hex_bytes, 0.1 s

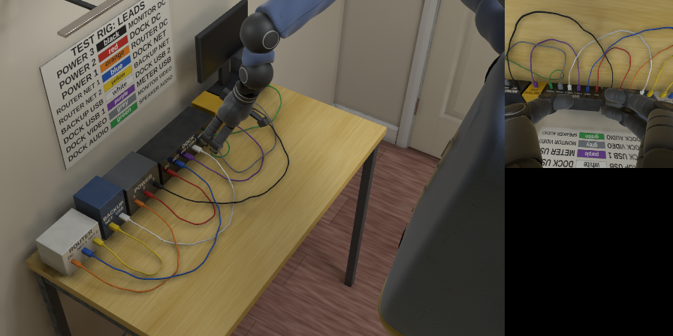R -75 1152 1317, -33 92 22, -53 1 -85, 47, tips 0 -36 159, 15 34 160, -15 34 160. Base. Camera 1370, 0 69 72, 100 0 0

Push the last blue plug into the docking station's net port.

9098017947F585C80FB11800800800800800800800800800800800800
